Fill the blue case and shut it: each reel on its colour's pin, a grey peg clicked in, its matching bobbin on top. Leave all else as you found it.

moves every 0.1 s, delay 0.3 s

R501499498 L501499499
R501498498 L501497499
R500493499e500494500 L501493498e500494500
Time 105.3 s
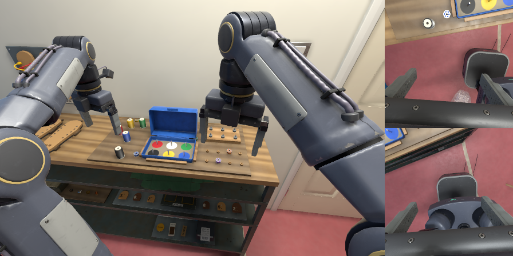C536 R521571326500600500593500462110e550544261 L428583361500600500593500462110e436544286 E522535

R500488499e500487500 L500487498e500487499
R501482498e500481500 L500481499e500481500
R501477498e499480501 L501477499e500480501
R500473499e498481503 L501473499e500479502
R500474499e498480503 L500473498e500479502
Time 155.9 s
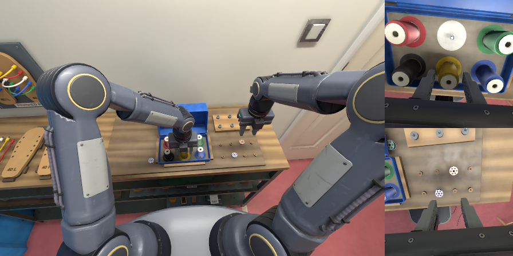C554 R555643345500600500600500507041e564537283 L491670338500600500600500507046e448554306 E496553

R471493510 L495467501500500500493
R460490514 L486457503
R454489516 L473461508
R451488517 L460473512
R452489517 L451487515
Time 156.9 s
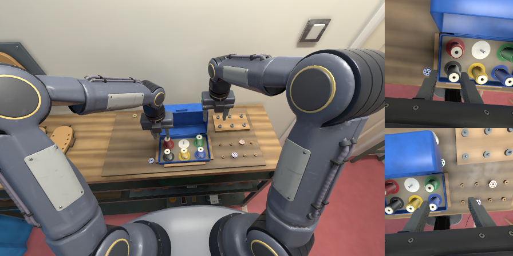C554 R520635359500600500600500507067e548540293 L466649347500600500600500507039e431546293 E496553

R456494516 L454498514
R460503514 L463498512e485507501
R474511509 L477498507
R489516504 L491499502
R499514500 L500499500
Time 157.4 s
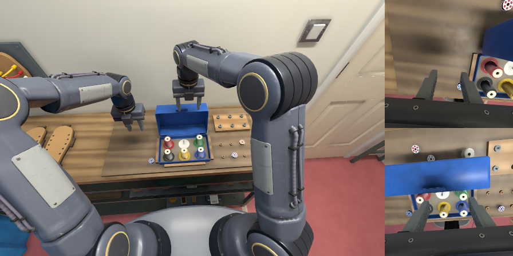C554 R492631369500600500600500507067e530549304 L437648356500600500600500507039e419549291 E496553

hold
L501499499
hold
R501500499500500500460
R501500499500500500460
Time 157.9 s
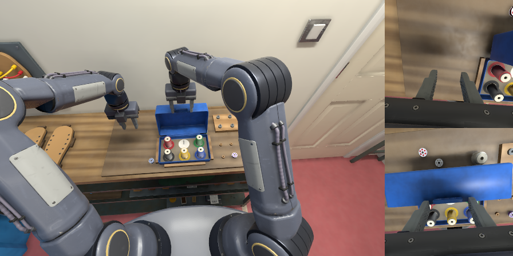C554 R489636370500600500600500507067e527552306 L435648357500600500600500507039e418550291 E496553

R501499499500500500460
hold
R501499499500500500460
R502500499500500500460
R502500499500500500490
R501500499501500500490
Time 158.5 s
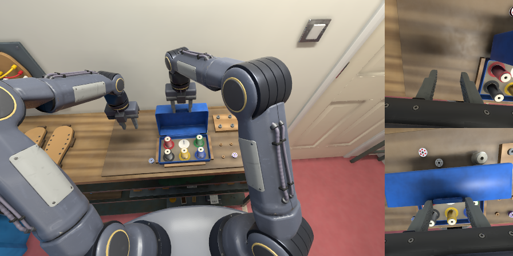C554 R489636370500600500600501507050e527552306 L435648357500600500600500507039e418550291 E496553

R502499493501500500490 L504497503
R503497483502500500500 L509493509498500500500
R503498472503500500500 L517487517497500500500
R504500463505500500500 L523483525496500500500
R504504460507500500500 L526480529495500500500
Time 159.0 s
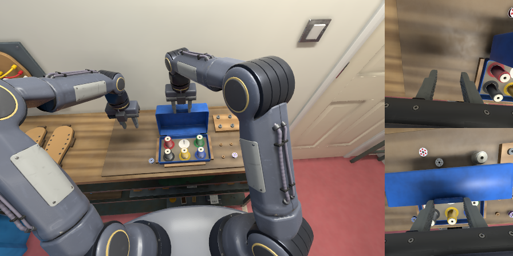C554 R490636367499600502600500507050e529549303 L436647359500600499600500507039e419550293 E496553

R504508460507500500500 L527480530494500500500
R504513462507500500500 L527480531494500500500
R504517463508500500500 L528480532494500499500
R504522465508500500500e494493475 L524482528495500499500
R504525469507500500500e488496479 L518486521497500500500
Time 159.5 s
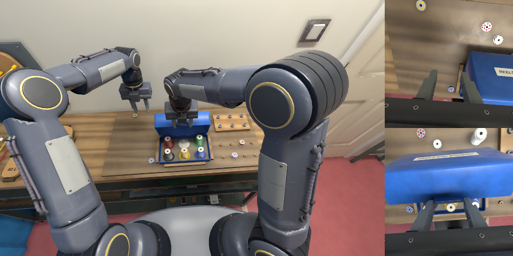C554 R491638350499599514600500507050e533540290 L448638373500599490600500507039e426557305 E496553

R503529472507500500500e480499482 L512491513
R503532476508500500500 L505496505500500500500
R503531481507500500500
R502527486506500500500
R502518491
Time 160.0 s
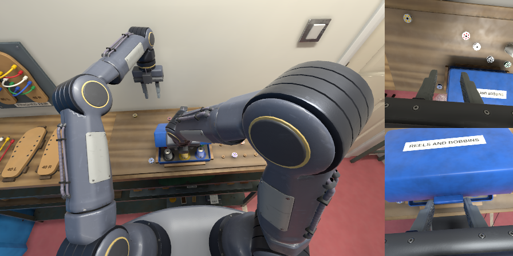C554 R492653332497595532600501507050e524537274 L458630385501598483600500507039e439570319 E496553

R502508496501500499500 L501499499
hold
hold
hold
L508505503503500500500
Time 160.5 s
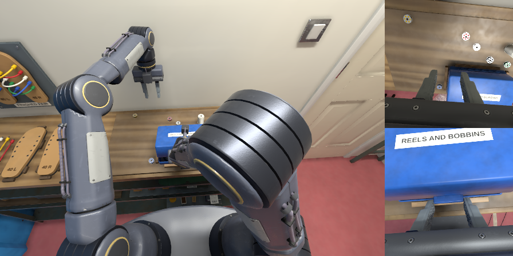C554 R492662328496593538600501508050e514540270 L458630385501599483600500507039e439570319 E496553

L515512507506500501500
L522522511508500501500
L525531513510500501500
L521538511509500501500
L515542508506500500500
L508543504503500500500
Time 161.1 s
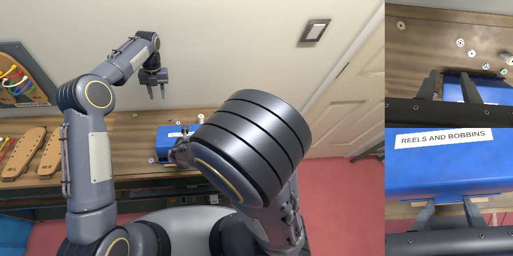C554 R492662328496593538600501508050e514540270 L464636388501600490600500507039e441570319 E496553

L503543500
L500535499
L500526499
L500512499
hold
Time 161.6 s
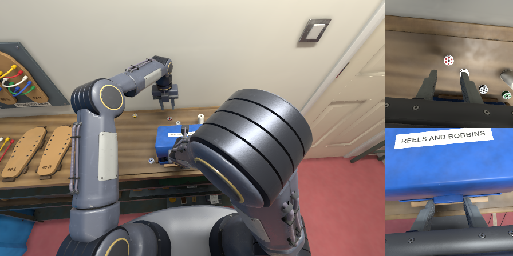C554 R492662328497593537600501508050e514540270 L470659392500600499600500507039e444576323 E496553

hold
hold
L501511500
L501523500
L500526499
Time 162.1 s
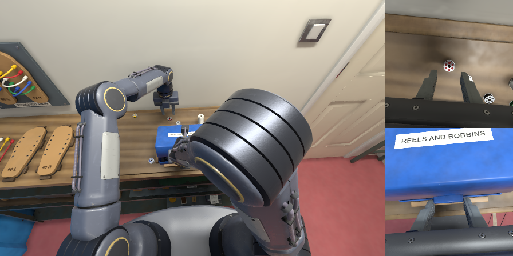C554 R492662328497593537600501508050e514540270 L470666392500600500600500507039e444579324 E496553

L500523499e497514505
L500513499
hold
hold
L501498499501500500460
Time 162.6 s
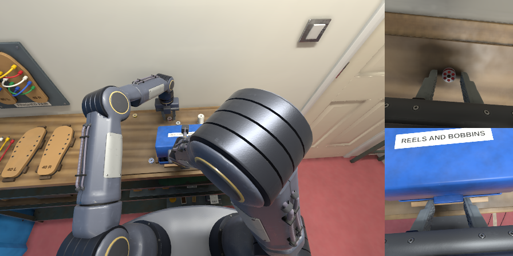C554 R492662328497593537600501508050e514540270 L470677392500600499600500507039e444584327 E496553

hold
hold
hold
hold
hold
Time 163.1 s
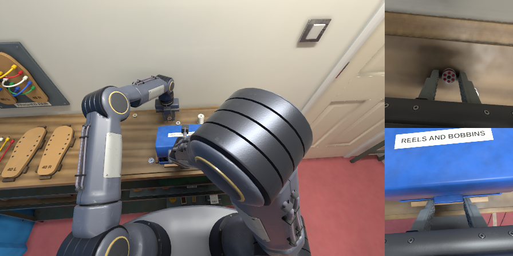C554 R492662328496593537600501508050e514540271 L470678392500600500600500507023e444584327 E496553

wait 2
L496489497
L490481493
L475484484
L461493474
L457497466
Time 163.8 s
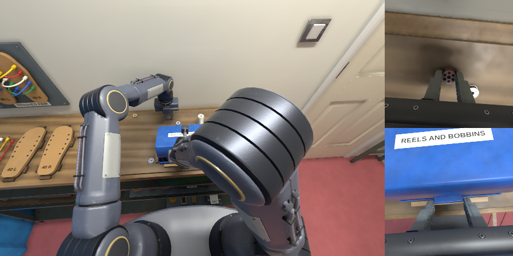C554 R492662328496593537600501508050e514540271 L469674392500600501600500507023e443583326 E496553

L462498461
L472498455499500500500
L481498450
L487502451
L490508459
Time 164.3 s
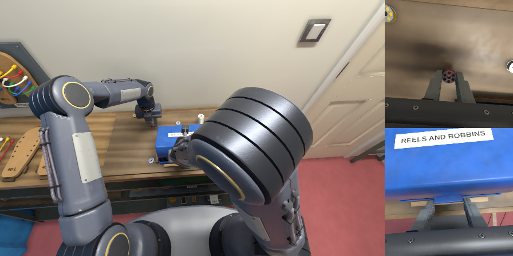C554 R493662328496593537600501508050e514540271 L448671373500600501600500507023e427566313 E496553

L494514475
L498515492
L501510499
hold
hold
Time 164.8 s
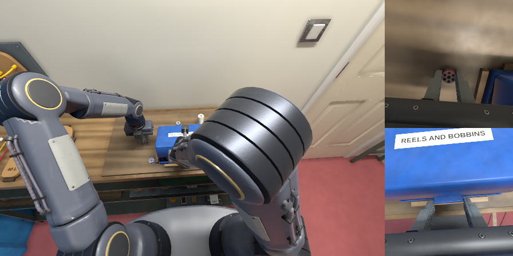C554 R492662328497593537600501508050e514540271 L444677356500600500600500507023e423560307 E496553

hold
hold
L500499499500500500514
hold
hold
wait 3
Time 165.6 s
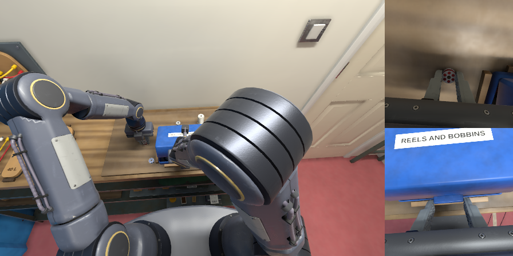C554 R492662328497593537600501508050e514540271 L444677356500600500600500507023e423561307 E496553

L501498500
L501489502
L502479508500500500503
L504481525
L509489541e505517518
L521493544
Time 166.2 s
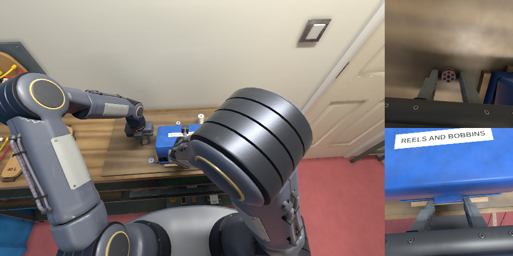C554 R492662328497593537600501508050e514540271 L444676356500600500600500507037e423560307 E496553

L532494537
L543493526
L549494517
L552494514501500500500
L549494513
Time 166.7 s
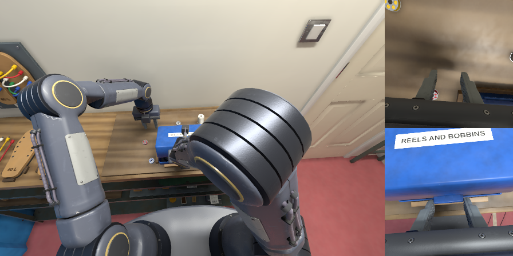C554 R493662328497593537600501508050e514540271 L452669375500600499600500507040e429567315 E496553

L540495511
L531497508
L517498504
L505498501
hold
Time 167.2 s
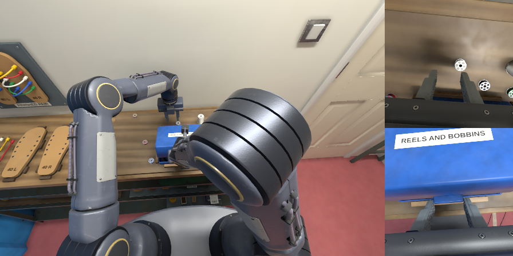C554 R492662328497593537600501508050e514540271 L477667384500600500600500507040e445573321 E496553

hold
L500512499
L500524499
L500528499
L500522499
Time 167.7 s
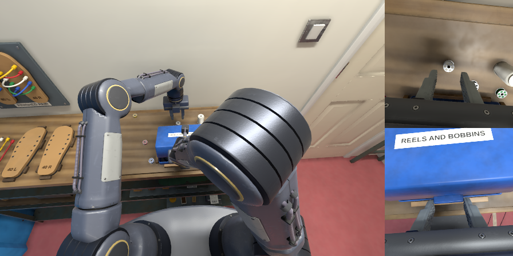C554 R492662328497593537600501508050e514540271 L482666385500600500600500507040e448575322 E496553

L500512499
L500503499
hold
L500499499500500500460
hold
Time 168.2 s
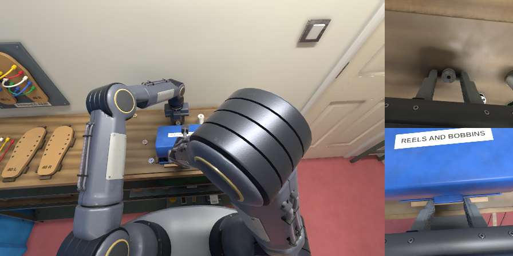C554 R492662328497593537600501508050e514540271 L482678385500600500600500507040e449580325 E496553

hold
hold
hold
hold
hold
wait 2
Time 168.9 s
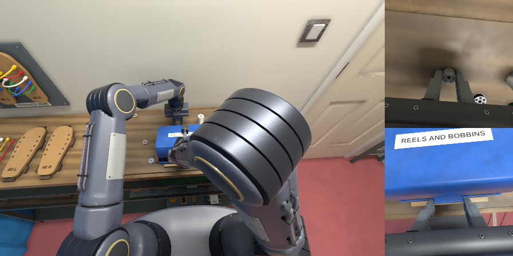C554 R492662328497593537600501508050e514540271 L482678385500600500600500507022e449580325 E496553

hold
L497489499
L491481497
L475484491e478485491
L459494486
L450497485
L451498484
L452499482
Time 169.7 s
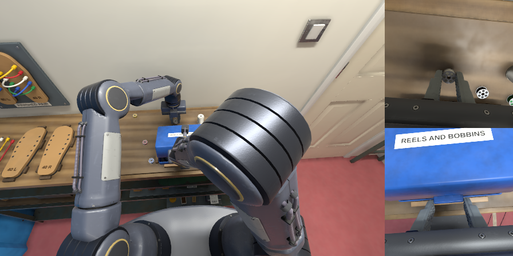C554 R492662328497593537600501508050e514540271 L476672383500600500600500507022e444575323 E496553

L455499478
L469498467
L483498455
L493498449
L497499448
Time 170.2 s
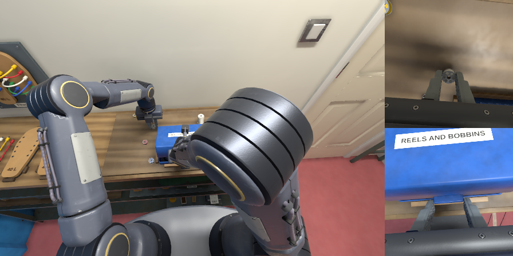C554 R492662328497593537600501508050e514540271 L450672374500600500600500507022e428567314 E496553

L499504455e494485481
L499510464e495493490
L499514478
L500514493
L501509499
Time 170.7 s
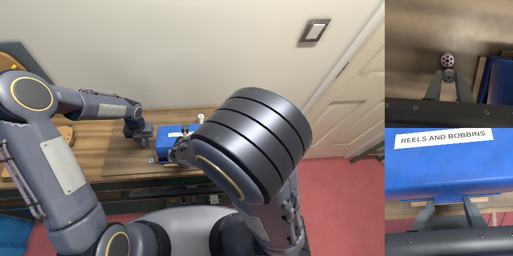C554 R492662328497593537600500508050e514540271 L445672349500600500600500507022e422555301 E496553

hold
hold
hold
hold
L501500500
hold
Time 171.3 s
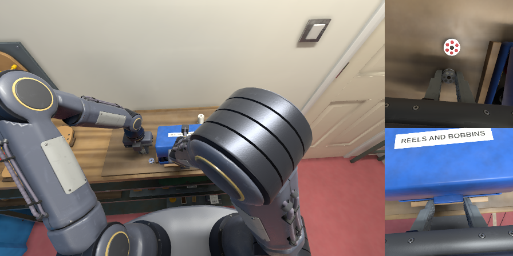C554 R492662328497593537600500508050e514540271 L445678344500600500600500507022e422556303 E496553

hold
L501500500501500500515
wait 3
L501499499
hold
L501493500
L501484502
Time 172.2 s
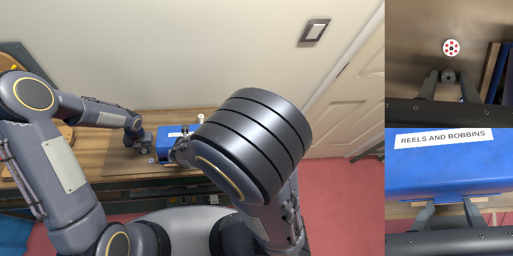C554 R492662328497593537600500508050e514540271 L445678344500600500600500507037e422556303 E496553

L501480514501501500515
L502483533502502500500
L503489546503502500500
L503492550504503501500
L508492548505503501500
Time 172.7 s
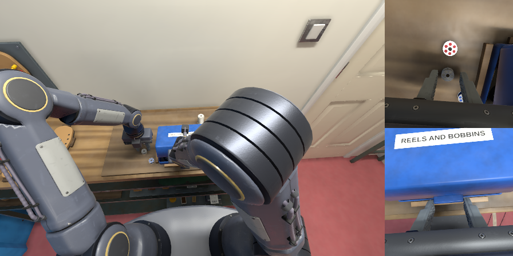C554 R492662328497593537600500508050e514540271 L445671349500600501600500506037e422555302 E496553

L517492544505503500500
L529491534505503500500
L541491521505503500500
L548492511505502500500
L551492509504502500500
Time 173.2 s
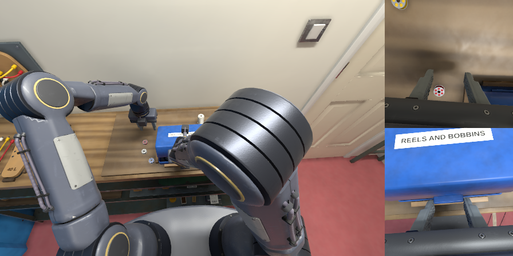C554 R493662328497593537600500508050e514540271 L450667374500600509600500501052e428563311 E496553

L550492509504503500500e526504508
L549492509504503500500e525506508
L550492510505503500500
L549492510505502500500
L550492509504502499500
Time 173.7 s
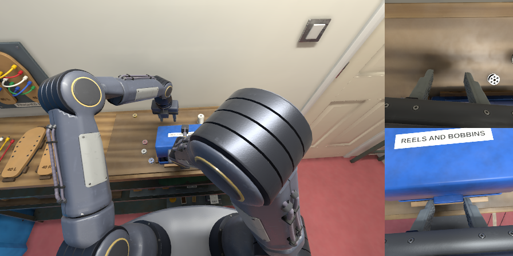C554 R492662328497593537600500508050e514540271 L476663381501599516600500496052e443564315 E496553

L550492509504503499500
L544493508504503500500
L536494506503502500500
L521496504502501499500
L509498501
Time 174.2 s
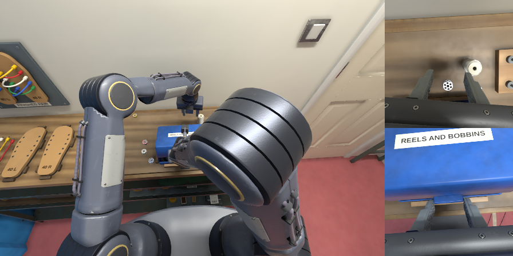C554 R492662328497593537600500508050e514540271 L501659386502597523600500492052e457567317 E496553

hold
hold
hold
hold
hold
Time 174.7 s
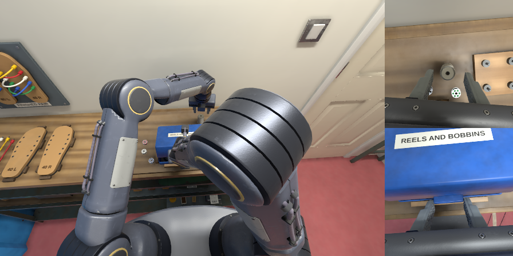C554 R492662328497593537600500508050e514540271 L511658389503597526599500490052e464570318 E496553

L499499500
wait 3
L500506498
L500513498
L500520499
L500523499
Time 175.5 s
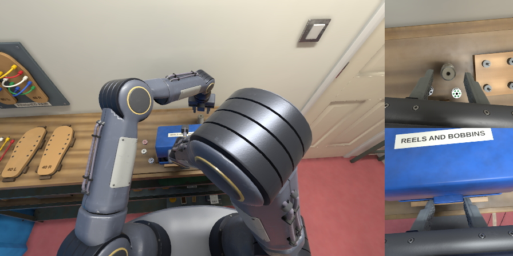C554 R492662328497593537600500508050e514540271 L511658389503597526599499490052e463570318 E496553

L500521499
L500515499
L500507499
L500502499
hold
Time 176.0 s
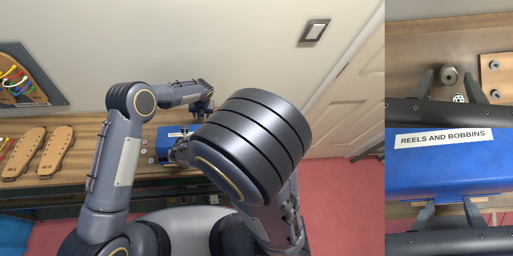C554 R492662328497593537600500508050e514540271 L511669388503597526599500490052e465575321 E496553

L500499499500500501460
L500499499500500501460
L500499499500500500460
hold
hold
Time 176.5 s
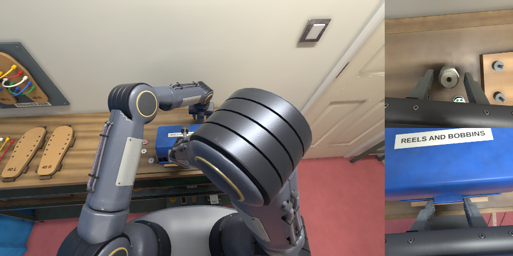C554 R492662328497593537600500508050e514540271 L511670388502597526599500490052e466575321 E496553

L500499499500500500462
hold
hold
hold
hold
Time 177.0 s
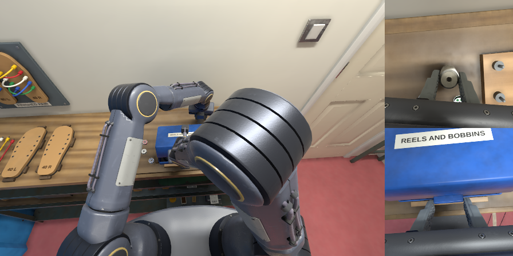C554 R492662328497593537600500508050e514540271 L511670388503597526599500490032e465575321 E496553

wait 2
L497488499
L490477498
L473475494500498500500
L457482490500497500500
L449488490500497500500e462479489
L448493490500497500500
L448494490500497500500
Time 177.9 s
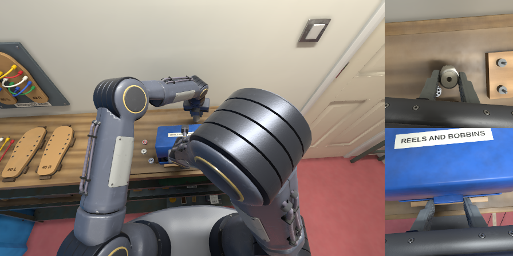C554 R492662328497593537600500508050e514540271 L500661386502596526600500492032e457566317 E496553

L446494489
L447494489499498500500
R500498500 L447494489499497500500
R500490503498501500500 L449494487500497501500
R499480508496501499500 L450494483500496501500
